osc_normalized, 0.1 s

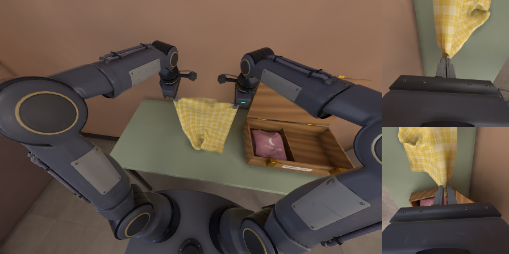R 506 -121 263, 28 -1 -96, 96 -1 28, 8. L 508 155 266, 29 -1 -96, -96 5 -29, 2. Base. Camera 47 12 651, 61 9 -79, 15 -99 0

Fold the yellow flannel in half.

[-0.068, 0.000, 0.081, -0.003, -0.034, 0.000, 0.89, -0.067, 0.004, 0.081, -0.001, -0.032, 0.021, 0.91, 0.000, 0.000, 0.000]
